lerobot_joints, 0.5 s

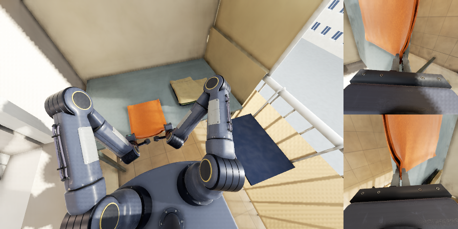R joints 19 72 28 134 24 -77 42, 421 -112 801, 69 0 -72, 72 1 69, 5. L joints -10 65 2 133 26 -65 71, 420 108 801, 70 0 -72, -72 0 -70, 7. Torso joints 540. Base. Camera 41 -23 1542, 54 -17 -83, -31 -95 0
{"right_j1.pos": 19.4, "right_j2.pos": 71.8, "right_j3.pos": 27.7, "right_j4.pos": 133.7, "right_j5.pos": 24.5, "right_j6.pos": -77.3, "right_j7.pos": 41.9, "right_grip.pos": 5, "left_j1.pos": -10.2, "left_j2.pos": 65.1, "left_j3.pos": 1.6, "left_j4.pos": 133.5, "left_j5.pos": 25.5, "left_j6.pos": -64.9, "left_j7.pos": 71.1, "left_grip.pos": 6, "t1.pos": 540.1, "forward.pos": 0.0, "left.pos": 0.0, "turn_left.pos": 0.0}

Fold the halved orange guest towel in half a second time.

{"right_j1.pos": 19.4, "right_j2.pos": 71.6, "right_j3.pos": 27.8, "right_j4.pos": 133.7, "right_j5.pos": 24.6, "right_j6.pos": -77.1, "right_j7.pos": 41.8, "right_grip.pos": 0, "left_j1.pos": -10.3, "left_j2.pos": 64.8, "left_j3.pos": 1.7, "left_j4.pos": 133.6, "left_j5.pos": 25.6, "left_j6.pos": -64.8, "left_j7.pos": 71.0, "left_grip.pos": 7, "t1.pos": 540.1, "forward.pos": -0.2, "left.pos": 0.0, "turn_left.pos": 0.0}
